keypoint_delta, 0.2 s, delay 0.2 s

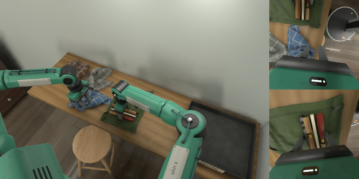R -59 909 519, 2 100 0, -37 0 -93, 74. L -252 825 522, 19 98 -9, -44 0 -90, 31. Base. Camera 927, 0 80 60, 100 0 0

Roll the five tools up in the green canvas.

R500469500 L500500500 B500500500
